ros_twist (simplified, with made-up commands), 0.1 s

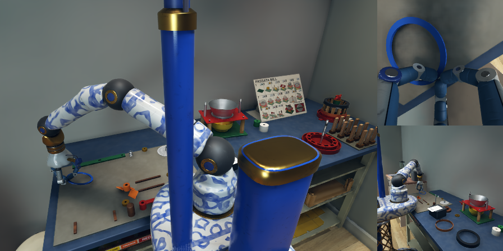R 450 456 51, 0 1 -100, -34 94 0, 5, tips 0 -13 133, 7 5 131, -7 5 131. Base. Camera -411 282 686, 81 -34 -47, -39 -92 0

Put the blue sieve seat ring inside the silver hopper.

twist: {linear: {x: 0.000, y: 0.000, z: 0.013}, angular: {x: 0.00, y: 0.00, z: 0.00}}
gripper: {position: 0.000}
thumb: {thumb_x: 0.000, thumb_y: 0.000, thumb_z: 0.000}
index: {index_x: 0.000, index_y: 0.000, index_z: 0.000}
middle: {middle_x: 0.000, middle_y: 0.000, middle_z: 0.000}
cmd_vel: {linear: {x: 0.000, y: 0.000}, angular: {z: 0.00}}
